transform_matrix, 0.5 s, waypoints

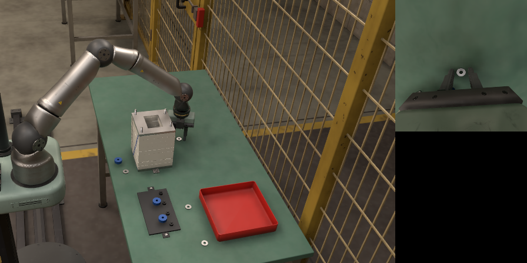R 621 114 13, 1 0 -100, 94 -34 0, 34. Base. Camera 101 -1395 1281, 29 74 -61, 95 -30 10
matrix: 0.344 0.939 0.005 0.621 0.939 -0.344 0.000 0.114 0.002 0.005 -1.000 0.013; gripper: 0.034
base: 0.000 0.000 0.000

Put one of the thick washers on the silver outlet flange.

matrix: 0.344 0.939 0.005 0.620 0.939 -0.344 0.001 0.115 0.002 0.005 -1.000 0.012; gripper: 0.000
